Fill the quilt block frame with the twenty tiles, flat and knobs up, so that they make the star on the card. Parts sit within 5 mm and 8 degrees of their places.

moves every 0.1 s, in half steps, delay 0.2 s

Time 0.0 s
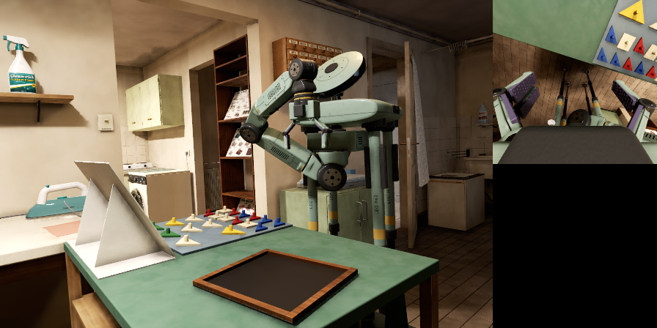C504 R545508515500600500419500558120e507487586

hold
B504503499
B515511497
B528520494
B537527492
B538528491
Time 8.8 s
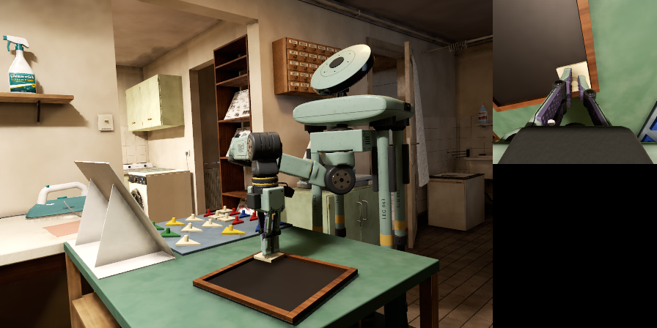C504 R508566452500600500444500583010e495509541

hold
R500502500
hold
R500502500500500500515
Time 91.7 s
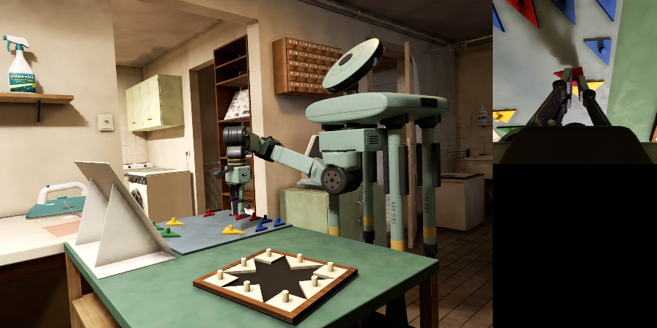C504 R490557524500600501554500416009e519509608

R520500375497496501500
R520500375497496501500
R520500377500494500500
R521500373500494500500e463514380
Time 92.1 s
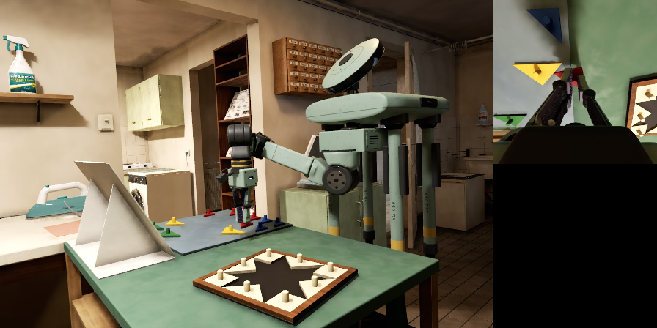C504 R494557497500600500558500418009e506504586

R519500373497494501500e465534376
R519500375497494501500e479526377
R519502379e495510381
R518506387497496501500
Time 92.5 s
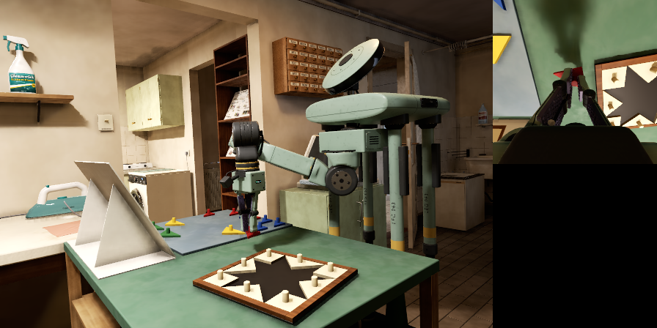C504 R499557471501600501561500421009e498506560

R513510407497494501500
R509512429
R504510459499496502500
R502504484
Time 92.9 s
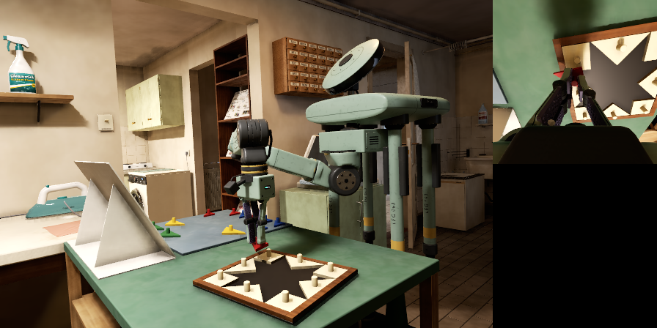C504 R503558447501600501564500423009e499507537

hold
hold
hold
hold
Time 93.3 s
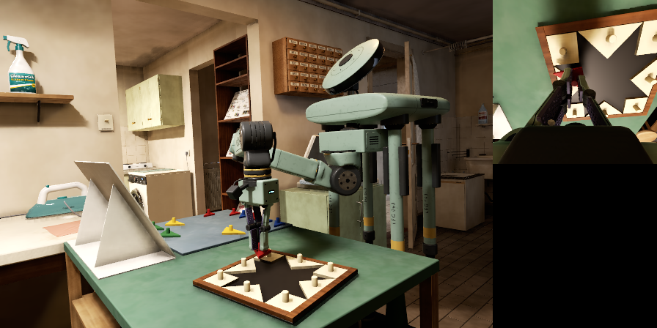C504 R503559442500600500565500424009e500508531

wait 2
R499504502500512500500
R499508502500520500500
R497514501500516500500
R498518499
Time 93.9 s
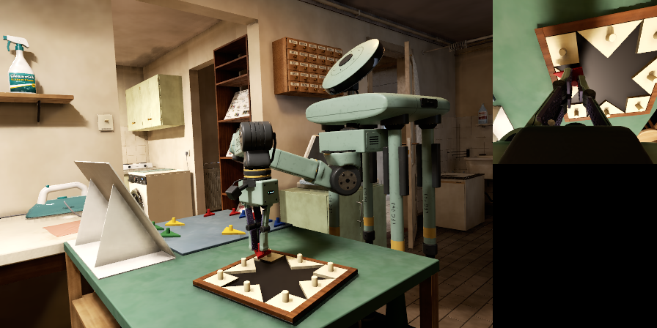C504 R503559442500600500561500421009e499508531

R500520500
R500520500
R500518500
R499516502
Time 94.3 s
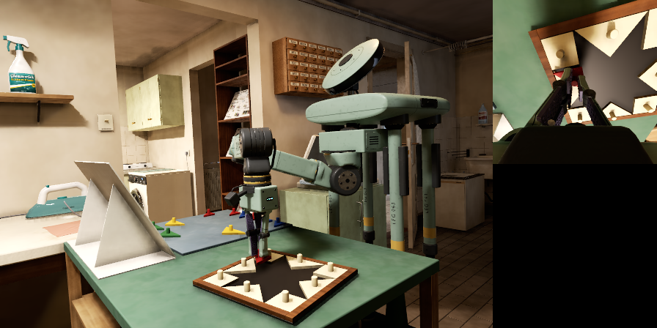C504 R503563442500600500557500418009e499509532

R499512504
R498508506
R499504504
hold
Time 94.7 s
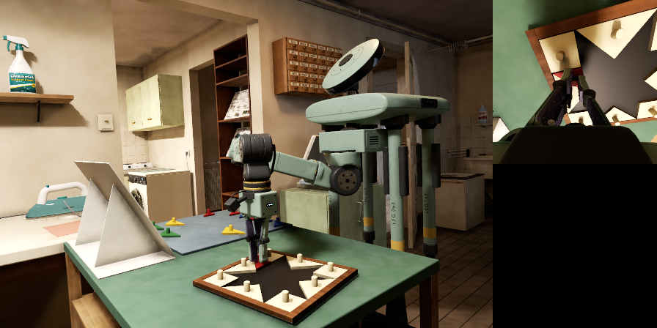C504 R503566443500600500557500418009e498511532

hold
R500500500500500500515
hold
hold
hold
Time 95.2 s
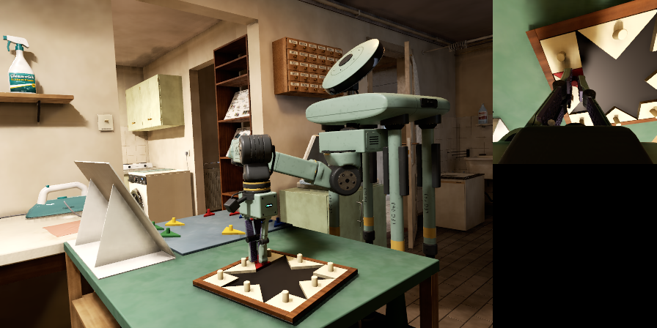C504 R503567443500600500557500418009e498511533

hold
hold
R500490500
R500474500
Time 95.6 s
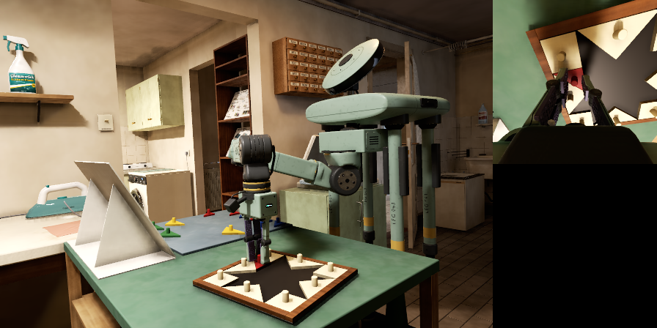C504 R503567443500600500557500418024e498511533

R500464504
R501466513
R502476535500498500500
R504484557
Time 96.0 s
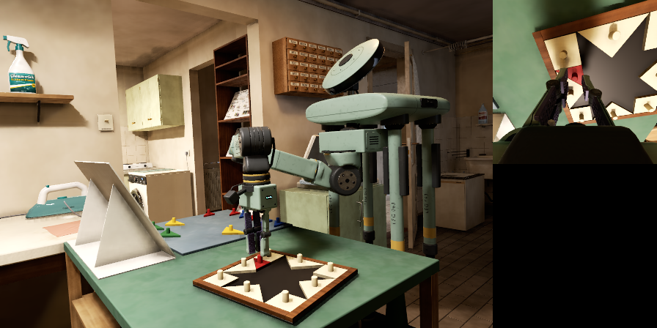C504 R503561443500600500557500418024e499509533

R506492583500498500500
R508496605
R510498617501498498500
R511498621501496498500
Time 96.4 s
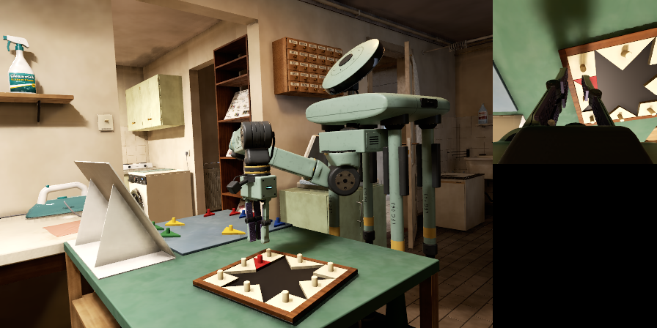C504 R504558457499600499558500419024e498506545

R510500623e513514616
R510502623503498499500
R510502623503498499500
R511500626503496499500
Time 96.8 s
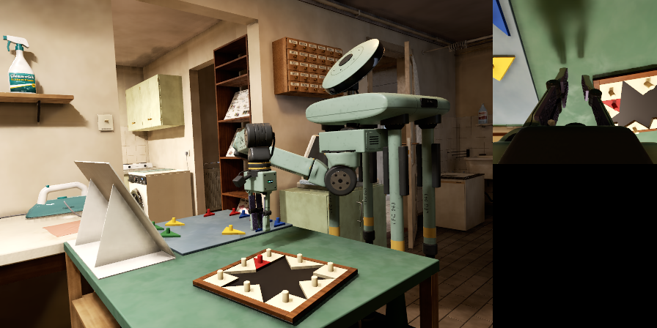C504 R506558483499600499560499420024e500507570

R512500624
R509500625
R511500621501498498500e572526610
R511500626e597508613
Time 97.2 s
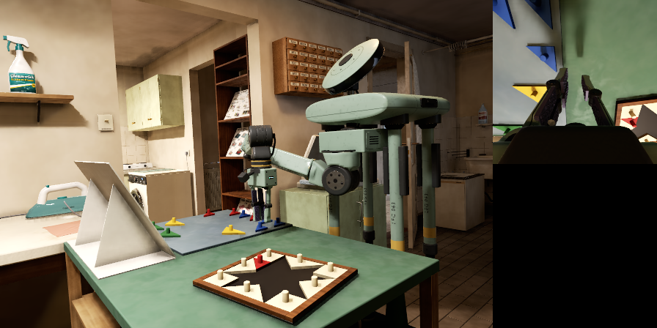C504 R509558512499600499561500421024e512512602

R511502621503496499500e603506602
R510506612e610498588
R507510590e593504564
R506512570501498498500e577504546
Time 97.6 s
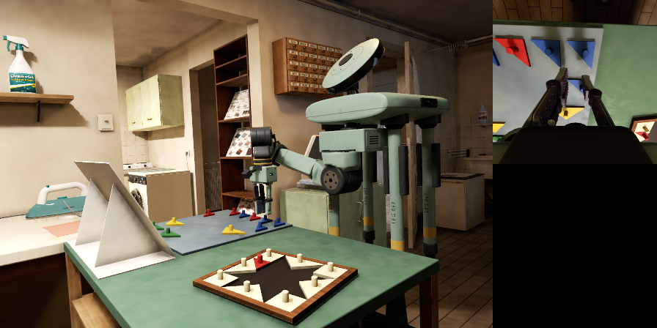C504 R511558534499600499563500422024e528514619

R503510544e549500524
R500504517
hold
R500500500
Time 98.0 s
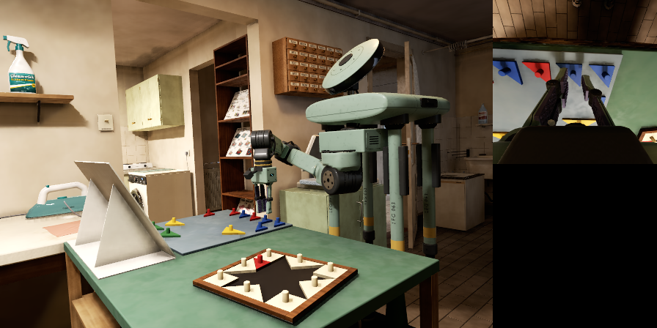C504 R512560547500600499564499423024e545515630

hold
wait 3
R499514502
R501526503
R501528503
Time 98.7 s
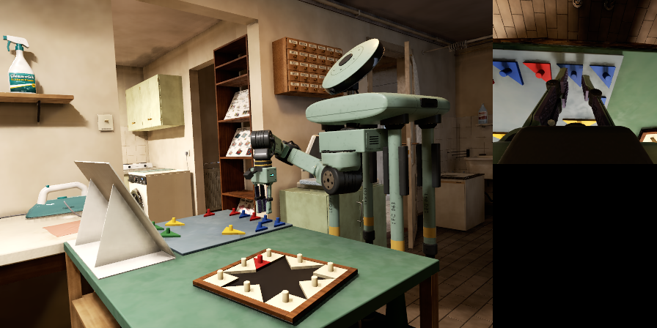C504 R512561547500600500564500423024e545515630

R500522500
R500512500
hold
hold
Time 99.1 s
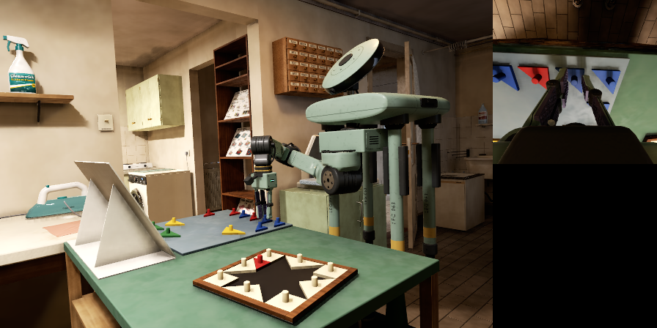C504 R512566548500600500564500423024e545517631

hold
R500500500500500500476
hold
hold
hold
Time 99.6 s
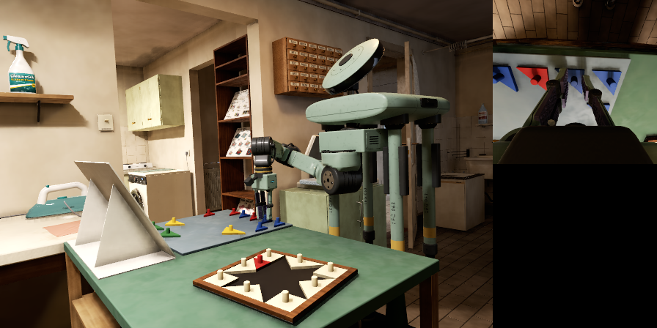C504 R512566548500600500564500423024e545518631

hold
hold
hold
hold
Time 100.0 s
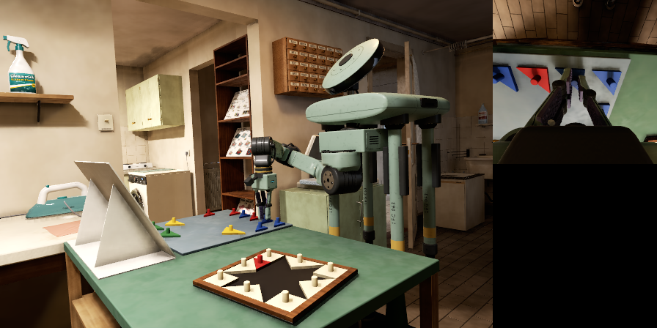C504 R512566548500600500564500423009e545518631

R500490500
R500472500
R500460496
R499464487502498501500
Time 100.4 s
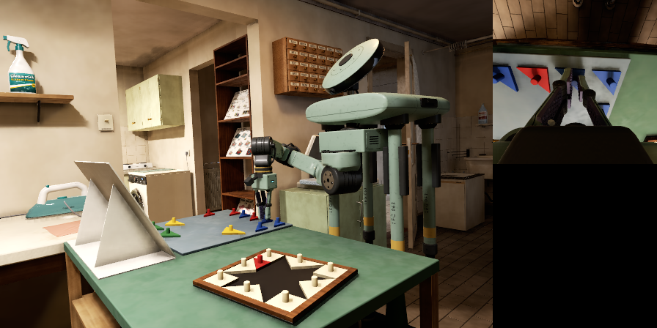C504 R512565548500600500564500423008e545517631

R497474467502496501500
R496484441500496500500
R494490417500496500500
R496496396500496500500
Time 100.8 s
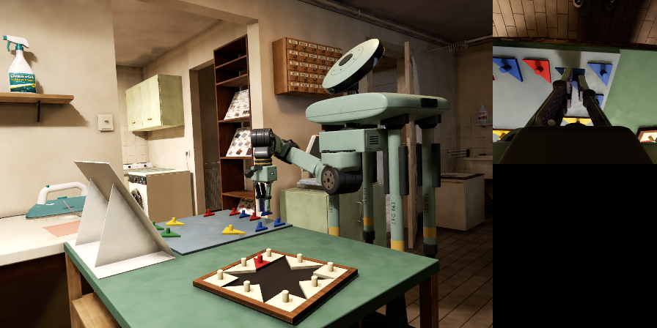C504 R512558544500600500565500424008e542512628

R496498383498496499500e408468408
R496498377498496499500e398496396
R494500376497496501500e409498389
R494502376497496501500e418504382
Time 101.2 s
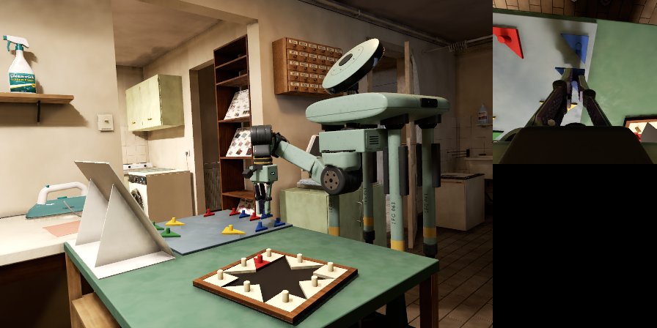C504 R511557524500600501567500426008e525504612

R494500378497496501500e427514381
R494500378497496501500e441510378
R494502378499496502500
R494500378499496502500
